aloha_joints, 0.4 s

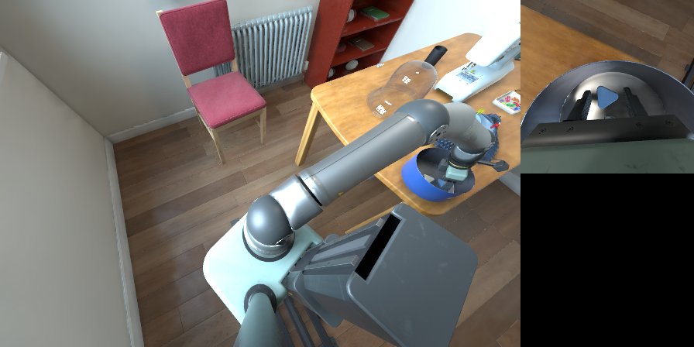R joints 106 63 -19 61 -1 46 -123, -329 -628 739, -36 -7 -93, -18 98 0, 54. Torso joints 404. Base. Camera -22 103 1397, 33 -35 -88, -72 -69 0
[1.847, 1.093, -0.337, 1.058, -0.020, 0.799, -2.145, 0.49, 0.404, 0.000, 0.000, 0.000]

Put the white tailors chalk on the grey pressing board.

[1.784, 0.988, -0.351, 1.197, -0.033, 0.785, -2.108, 0.56, 0.404, 0.000, 0.000, 0.000]
